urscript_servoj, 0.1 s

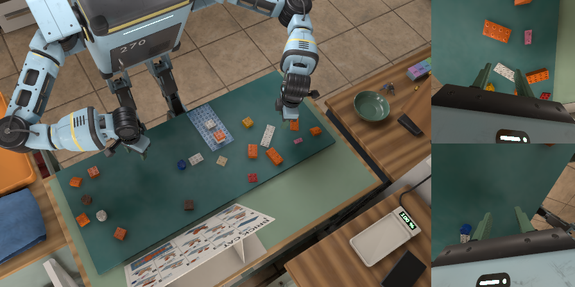R joints 87 49 -76 125 -107 94 -48, 390 -199 883, 0 1 -100, -86 -52 0, 49. L joints 99 51 -82 91 -99 88 -80, 532 320 894, -1 0 -100, 87 -50 -1, 49. Torso joints 439. Base. Camera 981 -294 2019, -38 27 -88, 51 86 4
servoj([1.5232, 0.8624, -1.3308, 2.1759, -1.8595, 1.6330, -0.8449]) # right
rq_move(141) # right
servoj([1.7246, 0.8938, -1.4315, 1.5953, -1.7215, 1.5288, -1.4000]) # left
rq_move(141) # left
set_torso([0.439])
set_base([0.000, 0.000, 0.0000])

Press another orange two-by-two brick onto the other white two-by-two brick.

servoj([1.4674, 1.0509, -1.2922, 2.2281, -1.8472, 1.5830, -0.7635]) # right
set_base([0.000, 0.000, -0.0003])
